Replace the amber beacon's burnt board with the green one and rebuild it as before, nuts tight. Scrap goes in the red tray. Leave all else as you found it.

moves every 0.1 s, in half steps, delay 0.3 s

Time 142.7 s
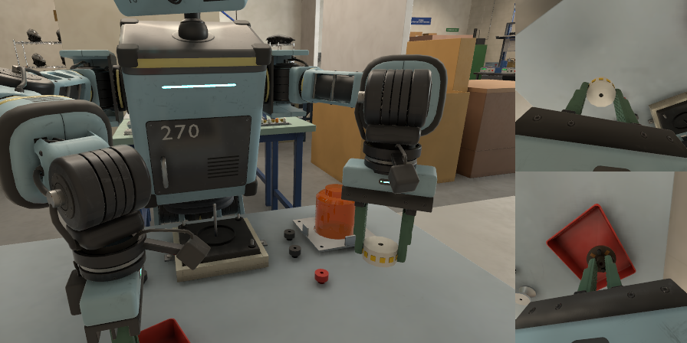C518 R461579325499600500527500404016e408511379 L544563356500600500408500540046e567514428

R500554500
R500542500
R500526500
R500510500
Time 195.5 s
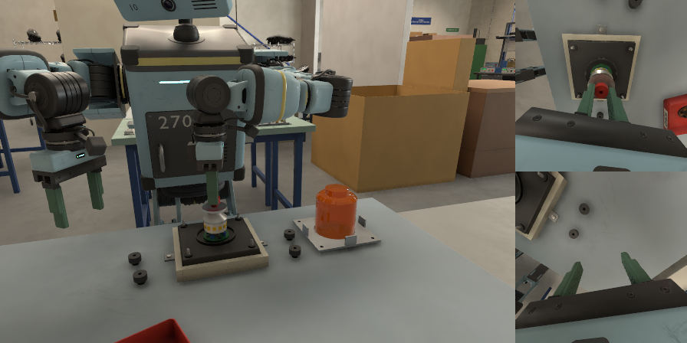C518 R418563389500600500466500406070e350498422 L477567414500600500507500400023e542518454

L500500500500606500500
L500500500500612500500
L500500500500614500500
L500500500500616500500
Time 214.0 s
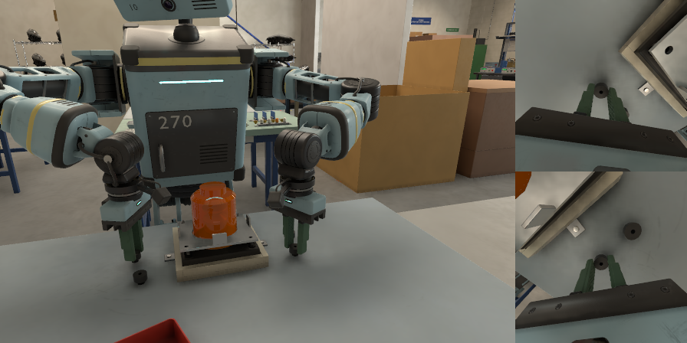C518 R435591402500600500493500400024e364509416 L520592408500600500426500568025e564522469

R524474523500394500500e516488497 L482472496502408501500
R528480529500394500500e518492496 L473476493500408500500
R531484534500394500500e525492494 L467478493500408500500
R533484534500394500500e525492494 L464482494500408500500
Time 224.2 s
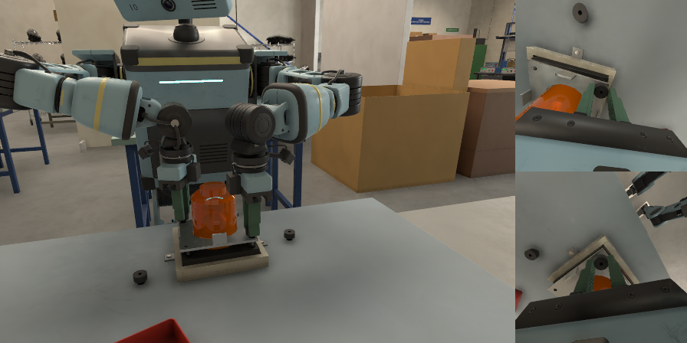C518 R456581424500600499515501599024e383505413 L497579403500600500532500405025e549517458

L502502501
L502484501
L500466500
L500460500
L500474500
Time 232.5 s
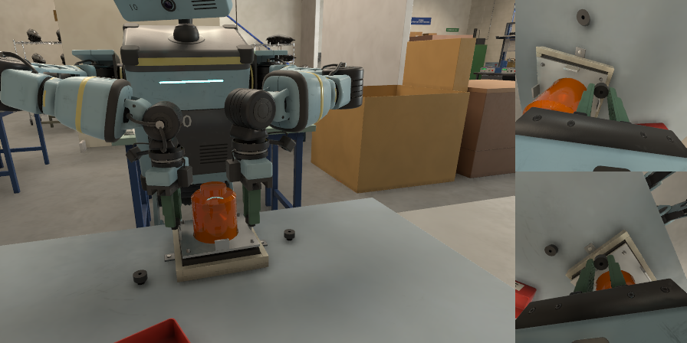C518 R453579413500600500515500599024e379505413 L497572403500600500532500405025e550513458

R509472541 L498498499500502500500
R507484530 L498502499
R504492514
hold
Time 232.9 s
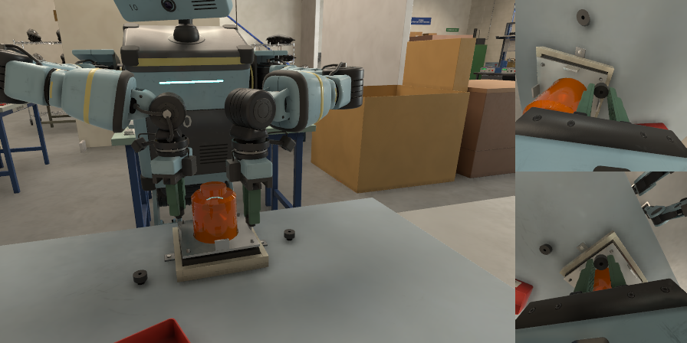C518 R455574420500600499515501599024e381501413 L497572403500600500532500405025e550513458

R500500500
hold
hold
hold
hold
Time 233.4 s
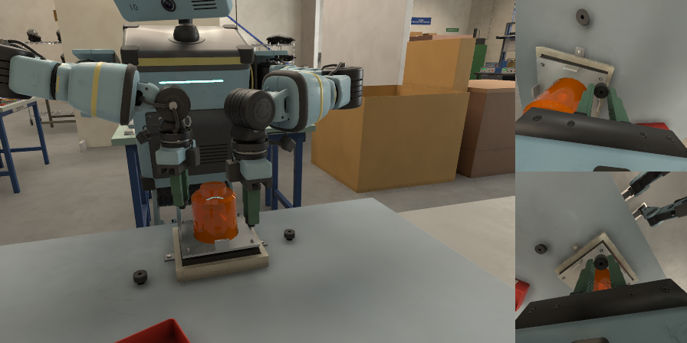C518 R456572424500600500515500599024e382500413 L497572403500600500531501405025e549513458

R500516500 L502516501
R499530502 L501530503
R499536502 L501536503
R500532500 L500532500
R500524500 L500526500
R500516500 L500516500
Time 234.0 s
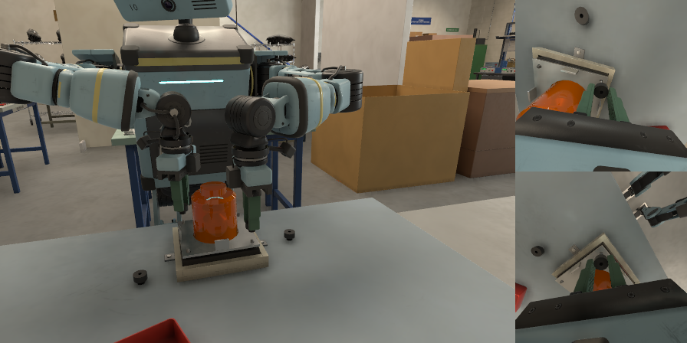C518 R456576424499600500515500599024e382502413 L497576403500600501531501405025e549515458

L500508500
R500504500
hold
hold
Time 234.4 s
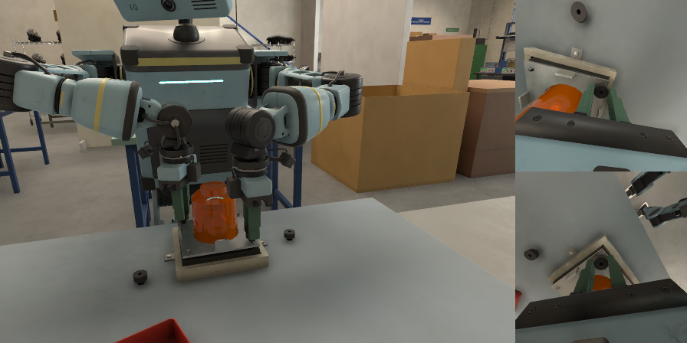C518 R456581424500600500515501599024e383505413 L497581403500600501531501405025e549518458

R500502500500532500500e502494501 L502504501500530500500
R500502500500566500500 L502504501500564500500
R500502500500590500500 L502504501500590500500
R500502500500606500500e500500500 L502504501500608500500
R501504498500614500500 L502504501500616500500
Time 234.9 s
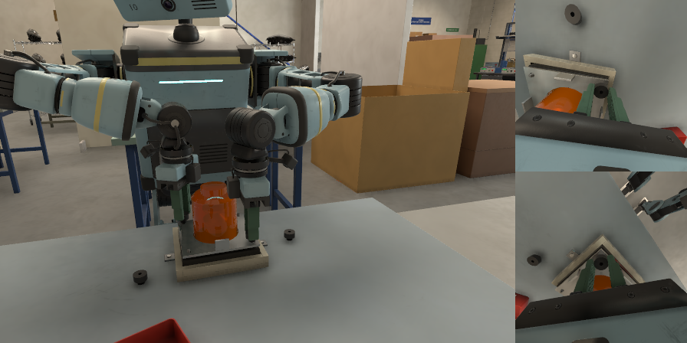C518 R456581424500600500530501595024e383505413 L497581403500600501517501401025e549518458

R501504498500616500500e498498499 L502504501500616500500
R501504498500616500500 L500504500500616500500
R501504498500616500500e500500500 L500504500500616500500
R499504497500616500500 L500504500499618502500
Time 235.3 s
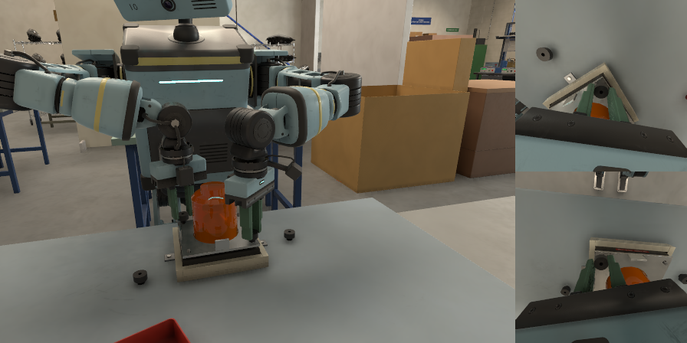C518 R456581424500600500589500546024e383505413 L497581403500600501442501419025e549518458

R499504497500616500500e500498500 L500504500499616502500
R498502499500616500500 L500504500499616502500
R498504499500616500500 L500504500499616502500
R498504499500616500500e500500500 L500504500500618500500
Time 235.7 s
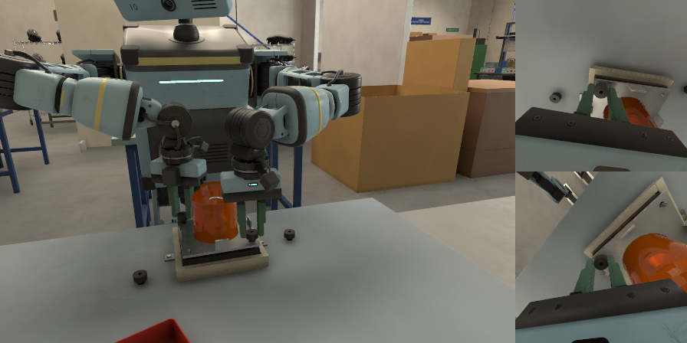C518 R456581424500600500593500464024e383505413 L497581403500600501401501490025e549517458

R498504499500616500500 L500504500500616500500
R498504499502616501500e502498501 L500504500501616503500
R498504499502616501500 L500504500502616501500
R498504499500616500500 L500504500500616500500
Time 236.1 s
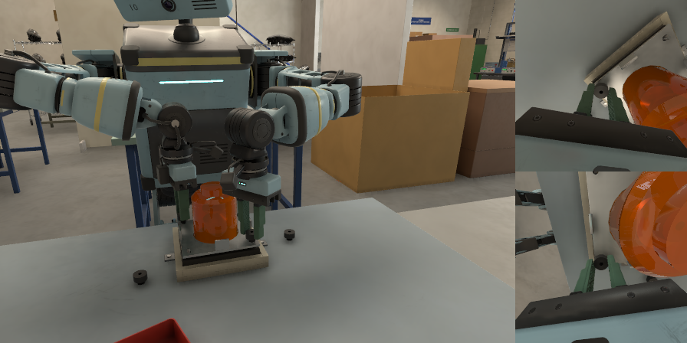C518 R456581424500600499544499410024e383505413 L497581403501600500420500560025e549517458

R498502499502614501500e500500500 L500504500500616500500
R498504499502616501500 L500504500502618501500
R497504501502616501500 L500504500502616501500
R497504501500616500500e500500500 L500504500500616500500e500494500
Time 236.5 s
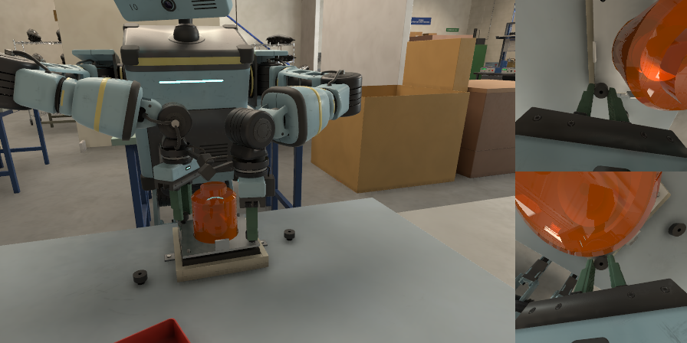C518 R456581424500600499461499408024e383505413 L497581403500600500493500600025e549517458

R497504501500614500500 L500504500500614500500
R499504502502616501500e500498500 L500504500500616500500
R499504502502614501500 L500504500500616500500
R499502502500612500500 L500504500500616500500
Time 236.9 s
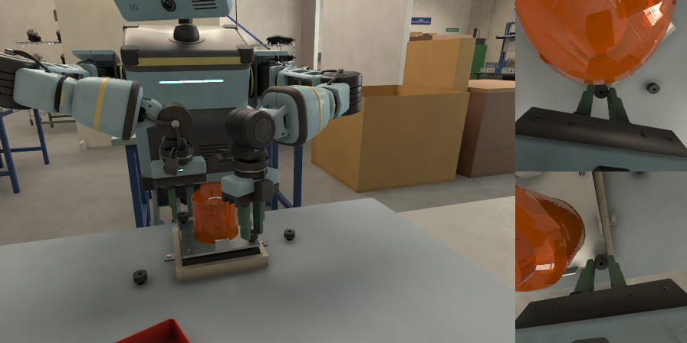C518 R456581424500600499402500480024e383504413 L497581403500600500578500562025e549517458

R499502502500600500500e498500499 L500504500500602500500
R500504500500582500500 L500504500500582500500
R500502500500550500500 L502504501500550500500
L502504501500520500500
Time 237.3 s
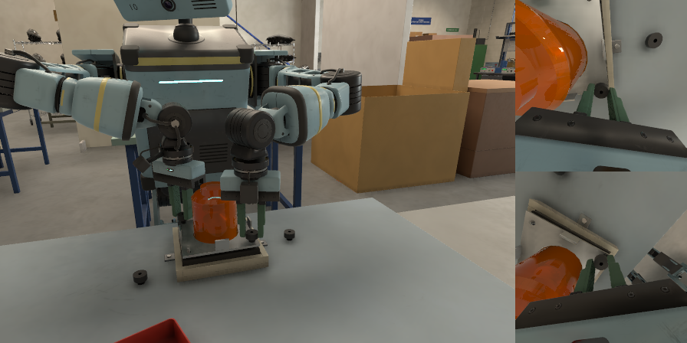C518 R456581424500600499419500559024e383504413 L497581403500600500599500484025e549516458

hold
R500502500500500500500
hold
R500504500500500500510 L502504501500500500510
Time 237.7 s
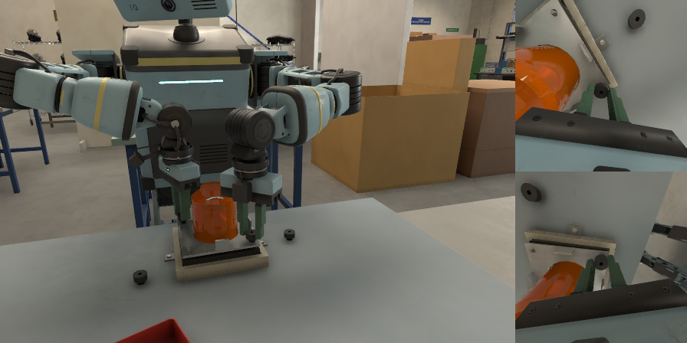C518 R456581424500600499441500581024e383504413 L497581403500600500589500455025e549516458

R500504500500500500509 L502504501500500500508
R500502500
hold
R500498500500496500500 L498498499500496500500
R500500500500470500500 L498498499500472500500
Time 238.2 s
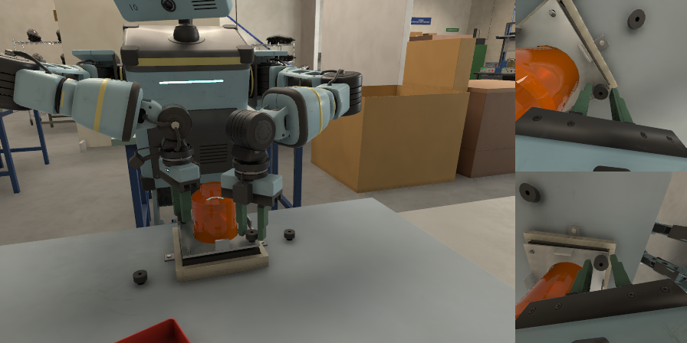C518 R456581424499600499441500581033e383505413 L497582403500600500589500455033e549517458

R500500500500440500500e502496501 L500500500500442500500
R500502500500412500500 L500500500500412500500
R500500500500396500500 L500500500500396500500
R500500500500388500500e500500500 L500502500500388500500e499496497
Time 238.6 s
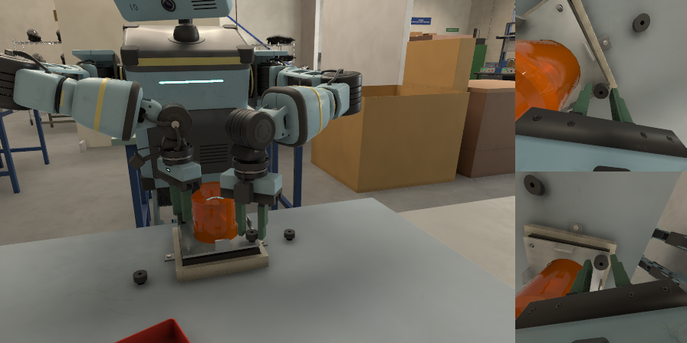C518 R456581424500600499430500571033e383505413 L497581403500600500595500468033e549517458

R500500500500386500500 L500502500502386501500
R500500500500384500500e502498501 L499500502502384501500
R500500500500384500500 L500500500500384500500
R500500500500386500500 L500500500500386500500
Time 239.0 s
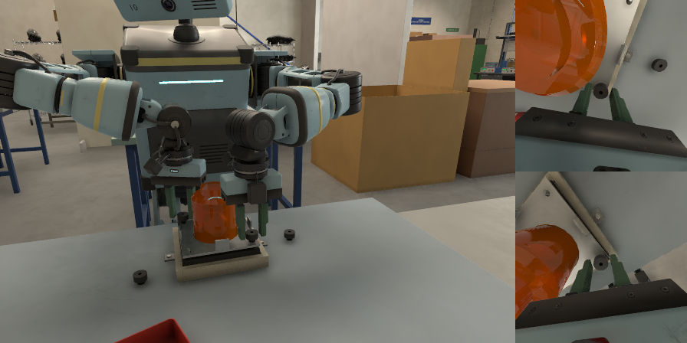C518 R456581424500600499400500502033e383504413 L497581403500600500590500543033e549517458

R500502500500386500500e504500499 L500502500500386500500
R500500500500386500500 L500500500500384500500
R500500500500384500500 L500498500500384500500
R500498500500386500500e502498501 L500498500500386500500
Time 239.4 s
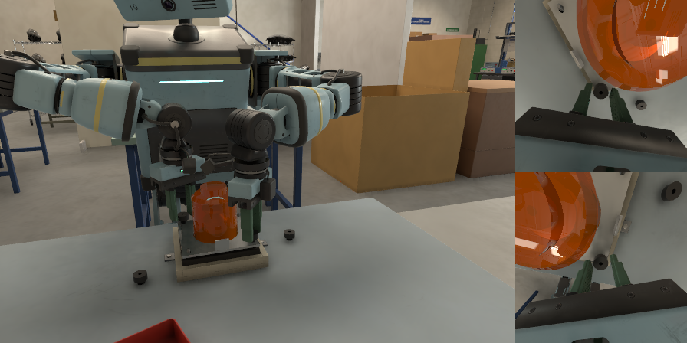C518 R456581424500600500433500426033e383505413 L497581403500600501526499596033e549517458

R500500500500386500500 L500502500501386498500
R500500500500386500500 L500502500501386498500
R500502500500386500500e502500501 L500500500500386500500e500496500
R500500500498386499500 L500500500500386500500
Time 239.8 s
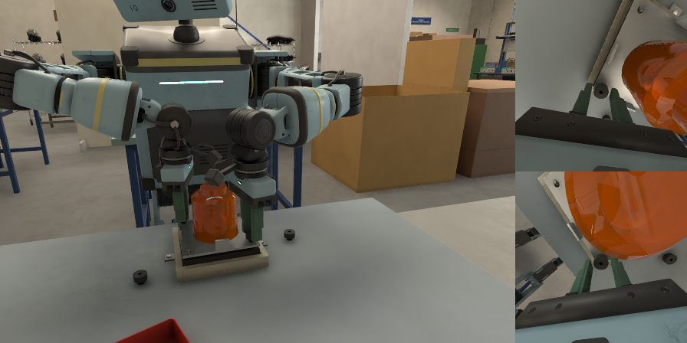C518 R456581424500600500502500400033e383505413 L497581403500600500453500588033e549517458

R500500500498384499500 L500500500500384500500
R500502500500384500500e500500500 L499502502500384500500
R500500500500384500500 L500500500500386500500
R500498500500384500500 L500500500500386500500
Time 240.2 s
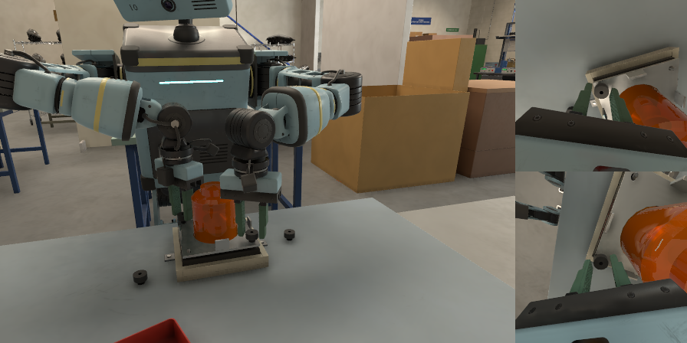C518 R456581424500600499583500444033e383505413 L497581403500600501401500513033e549517458

R500500500500386500500e500500500 L500500500500384500500
R500500500500386500500 L500500500500384500500
R500500500500384500500 L500500500500386500500e499496497
R500500500500386500500e500498500 L500500500500386500500
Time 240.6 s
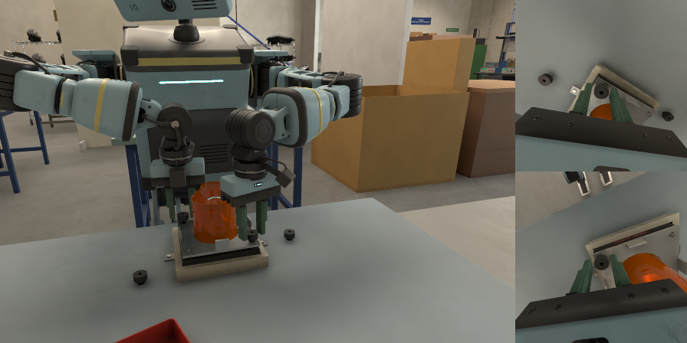C518 R456581424500600500597501526033e383505413 L497581403500600500425500434033e549518458

R500500500500400500500 L500498500500398500500
R502500501500416500467 L500500500502414501467
R500502500500448500500 L500502500502448501500
R500500500501478498500 L500500500500480500500
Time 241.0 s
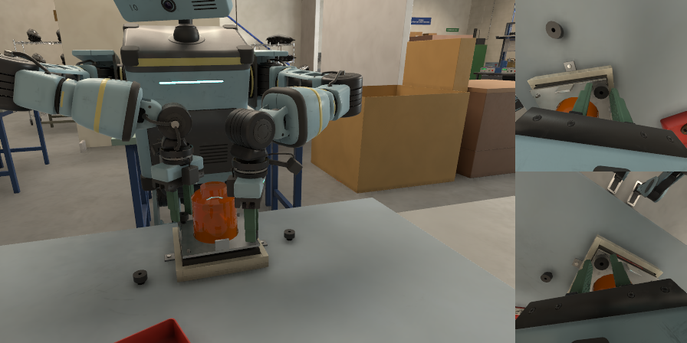C518 R456581424499600499546501589033e383505413 L497581403500600500500500400033e549517458

hold
R500500500500502500500 L500500500500502500500
R500500500500526500500e502494501 L500500500500526500500
R500500500500558500500 L500500500500558500500
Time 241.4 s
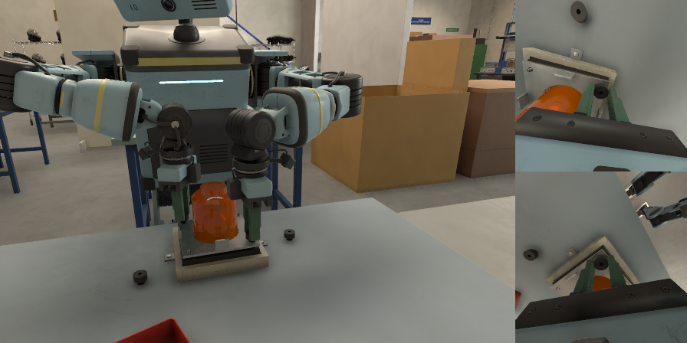C518 R456581424500600500515500599024e383505413 L497581403500600500532500405025e549518458

R500500500500586500500 L500500500500586500500
R500500500500604500500e500498500 L500500500500602500500
R500500500500612500500 L500500500500612500500
R501500498500614500500 L500500500500616500500
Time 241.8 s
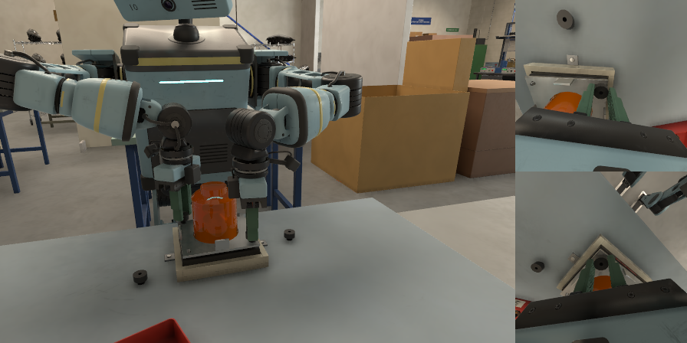C518 R456581424500600499535501594024e383505413 L497581403500600500511500401025e549518458

R501500498500614500500e500498500 L500500500500614500500
R501500498500616500500 L500500500500614500500
R501500498500616500500e500496500 L500500500500614500500
R499500497500616500500 L500500500500616500500
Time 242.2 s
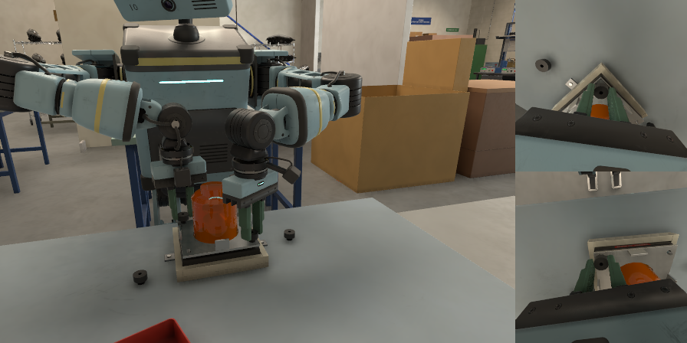C518 R456581424500600500595500530024e383505413 L497581403500600501429501430025e549518458

R498500499500616500500e500496500 L500500500499616502500
R498500499500614500500 L500500500499616502500
R498500499500614500500 L502500501500614500500
R498500499500614500500e500498500 L502500501500614500500
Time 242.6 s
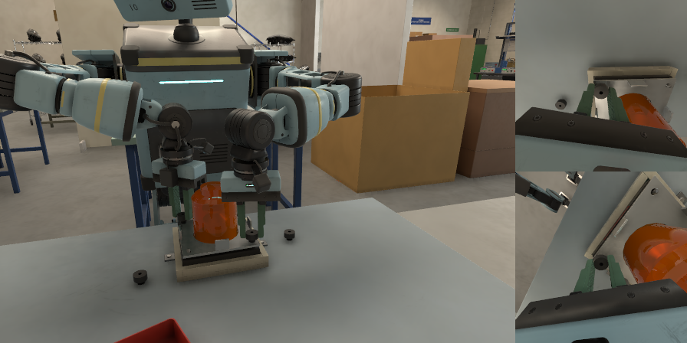C518 R456581424500600500585500447024e383505413 L497581403500600501400500508025e549518458

R498500499500614500500 L502500501499614502500e502492501
R498500499500616500500 L502500501500614500500
R498500499502614501500 L502500501500614500500
R498500499502614501500e500498500 L502500501502614501500
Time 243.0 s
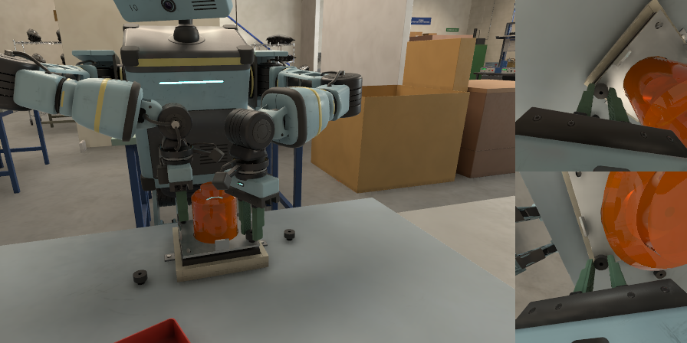C518 R456581424500600499517499401024e383505413 L497581403501600500441500580025e549518458

R498500499500614500500 L502500501500614500500
R497500501500616500500 L502500501500616500500
R497500501502616501500e500498500 L500500500500614500500
R497500501502614501500 L500500500500614500500
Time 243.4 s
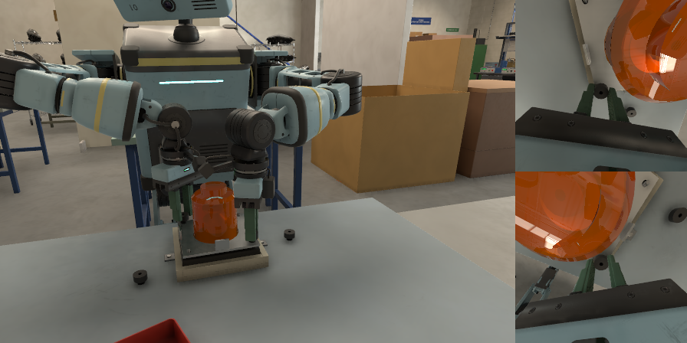C518 R456581424500600499437499423024e383505413 L497581403500600500521500598025e549517458

R499500502500612500500 L500500500500614500500
R499500502500614500500e500498500 L500500500500614500500
R499500502500614500500 L500500500500614500500
R499500502500604500500 L500500500500604500500
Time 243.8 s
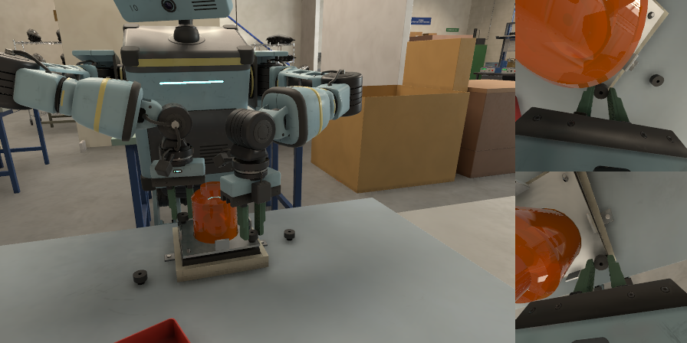C518 R456581424500600499400500497024e383504413 L497581403500600500588500548025e549517458

R500500500500586500500e500496500 L500500500500588500500e498494499
R500500500500556500500 L500500500500556500500
R500500500500524500500 L500500500500524500500
hold
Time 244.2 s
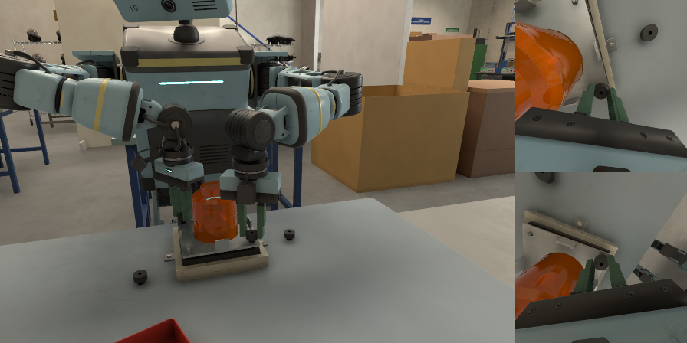C518 R456581424500600499428500569024e383505413 L497581403500600501596500471025e549517458

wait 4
L500498500
hold
hold
R500500500500500500510 L500498500500500500510
R500500500500500500508 L500498500500500500508
hold
